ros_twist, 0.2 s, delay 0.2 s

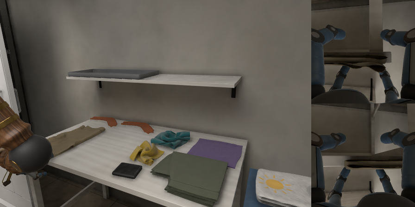R 477 -3 -20, 78 11 -61, 33 76 56, 110, tips 0 -65 179, 64 0 179, 0 65 179, -65 0 179. L 480 180 -19, 78 -11 -61, -33 76 -56, 110, tips 0 65 179, 65 0 179, 0 -65 179, -64 0 178. Base. Camera -103 -1020 545, 85 46 -25, 47 -88 -3

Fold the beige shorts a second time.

right_twist: {linear: {x: -0.021, y: 0.001, z: 0.000}, angular: {x: 0.00, y: 0.00, z: 0.00}}
right_gripper: {position: 0.095}
right_thumb: {thumb_x: 0.000, thumb_y: 0.000, thumb_z: 0.000}
right_index: {index_x: 0.000, index_y: 0.000, index_z: 0.000}
right_middle: {middle_x: 0.004, middle_y: -0.002, middle_z: -0.005}
right_ring: {ring_x: 0.000, ring_y: 0.000, ring_z: 0.000}
left_twist: {linear: {x: -0.020, y: 0.000, z: 0.001}, angular: {x: 0.00, y: 0.00, z: 0.00}}
left_gripper: {position: 0.106}
left_thumb: {thumb_x: 0.000, thumb_y: 0.000, thumb_z: 0.000}
left_index: {index_x: 0.000, index_y: 0.000, index_z: 0.000}
left_middle: {middle_x: 0.000, middle_y: 0.000, middle_z: 0.000}
left_ring: {ring_x: 0.000, ring_y: 0.000, ring_z: 0.000}
cmd_vel: {linear: {x: 0.000, y: 0.000}, angular: {z: 0.00}}
